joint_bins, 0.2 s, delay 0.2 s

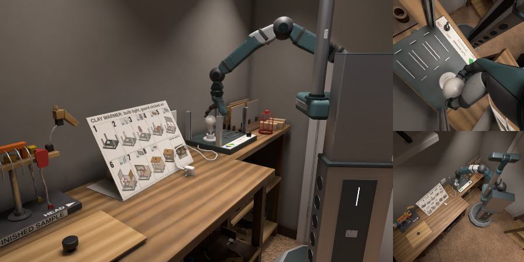R joints -79 53 79 49 -166, 203 595 126, 26 54 -80, -34 -72 -60, 55, tips 14 8 124, 21 79 125, 4 78 125. Torso joints 778. Base. Camera -1246 591 471, 96 5 -27, 6 -100 0

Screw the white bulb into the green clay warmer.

128 129 128 127 128 106 128 128 128 128 128 128 128 128 128 128 128 128 128
